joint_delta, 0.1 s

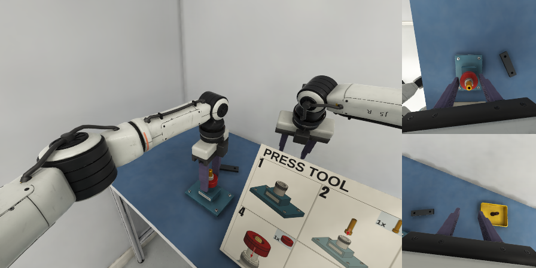R joints 103 29 -110 72 -98 70 66, 669 -242 1010, 40 -15 -90, -35 -94 0, 55. L joints 84 -2 -82 41 80 -91 -74, 591 18 937, 0 0 -100, 89 -46 0, 60. Torso joints 402. Base. Camera 159 8 1391, 84 8 -54, 9 -100 0

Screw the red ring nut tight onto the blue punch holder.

R498500499500499498501500 L498499500498498501769500 T502 B500500500
